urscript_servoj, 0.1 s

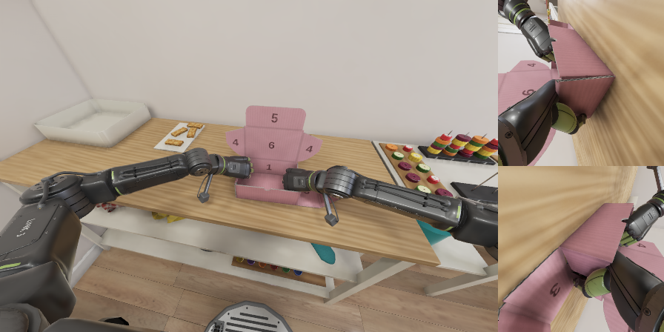R joints 76 46 -92 111 44 -41 -29, 538 -100 24, 75 -13 -65, 0 98 -21, 0, tips 16 38 123, 24 53 125, 5 49 122, -10 43 56, -22 42 51. L joints 69 47 -80 105 58 -36 -39, 554 103 30, 69 3 -72, -2 100 3, 4, tips 11 -37 122, 21 -56 123, 4 -57 123, -12 -58 122, -28 -59 109. Torso joints 381. Base. Head 8 43. Camera 100 12 496, 73 10 -68, 14 -99 0
servoj([1.3351, 0.7958, -1.6018, 1.9368, 0.7750, -0.7142, -0.5029]) # right
rq_move(255) # right
set_thumb([0.016, 0.038, 0.123]) # right
set_index([0.024, 0.053, 0.125]) # right
set_middle([0.005, 0.049, 0.122]) # right
set_ring([-0.010, 0.043, 0.056]) # right
set_little([-0.022, 0.042, 0.051]) # right
servoj([1.2024, 0.8198, -1.4029, 1.8413, 1.0186, -0.6312, -0.6754]) # left
rq_move(243) # left
set_thumb([0.011, -0.037, 0.122]) # left
set_index([0.021, -0.056, 0.123]) # left
set_middle([0.004, -0.057, 0.123]) # left
set_ring([-0.012, -0.058, 0.122]) # left
set_little([-0.028, -0.059, 0.109]) # left
set_torso([0.381])
set_base([0.000, 0.000, 0.0000])
set_head([0.1382, 0.7505])

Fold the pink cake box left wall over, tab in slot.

servoj([1.3336, 0.7980, -1.6031, 1.9339, 0.7745, -0.7037, -0.5105]) # right
set_thumb([0.018, 0.064, 0.111]) # right
set_index([0.021, 0.041, 0.119]) # right
set_middle([0.005, 0.043, 0.119]) # right
set_little([-0.021, 0.042, 0.051]) # right
servoj([1.1716, 0.8156, -1.4176, 1.8239, 0.9855, -0.5982, -0.6869]) # left
rq_move(254) # left
set_thumb([0.018, -0.058, 0.114]) # left
set_index([0.020, -0.048, 0.120]) # left
set_middle([0.005, -0.054, 0.122]) # left
set_base([0.000, 0.000, -0.0002])
set_head([0.1367, 0.7503])
